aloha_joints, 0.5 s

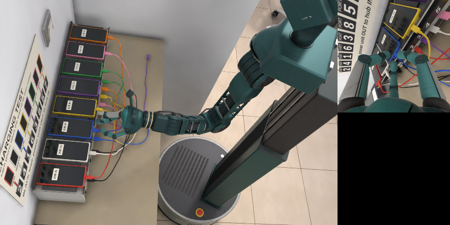R joints -50 0 125 -52 -38 -136, 471 296 170, 79 33 -52, -50 -14 -85, 20, tips 0 -19 153, 16 9 152, -16 9 152. Torso joints 663. Base. Camera 205 733 1228, 7 -49 -87, -89 -41 17
[-0.873, 0.007, 2.183, -0.907, -0.664, -2.379, 0.14, 0.000, -0.019, 0.153, 0.016, 0.009, 0.152, -0.016, 0.009, 0.152, 0.663, 0.000, 0.000, 0.000]

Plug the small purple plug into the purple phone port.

[-0.615, -0.086, 2.306, -0.735, -0.600, -2.542, 0.14, 0.000, -0.018, 0.153, 0.016, 0.009, 0.152, -0.015, 0.009, 0.152, 0.663, 0.000, 0.000, 0.000]
